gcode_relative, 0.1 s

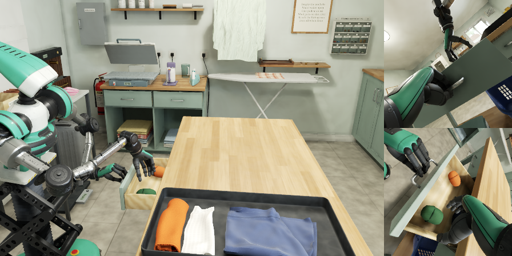R 547 12 128, 22 -29 -93, 14 95 -27, 72, tips 15 3 125, 21 90 125, 4 91 126, -13 90 122, -27 89 109. L 419 115 43, 84 0 -54, -54 2 -84, 0, tips 16 -42 123, 22 -53 124, 4 -52 124, -12 -55 121, -28 -54 109. Base. Camera 875 -1266 879, -7 93 -37, 100 8 0

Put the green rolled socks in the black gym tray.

T1 G91 G1 X1.6 Y2.6 Z-11.5 A-1.3 B-0.2 C1.3 S72.3
